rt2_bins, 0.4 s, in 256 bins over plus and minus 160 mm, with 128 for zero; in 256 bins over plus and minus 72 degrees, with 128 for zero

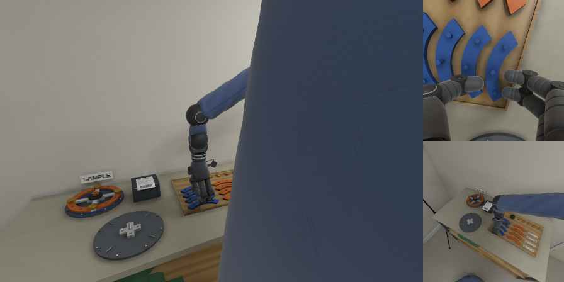R 712 -117 36, 0 -1 -100, -100 6 0, 29, tips 0 -27 158, 15 25 160, -15 25 160. Base. Camera 64 229 491, 82 -51 -26, -53 -85 -1

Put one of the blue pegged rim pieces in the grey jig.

0 128 128 113 128 128 128 206 128 128 128 128 128 128 128 128 128 128 128 128
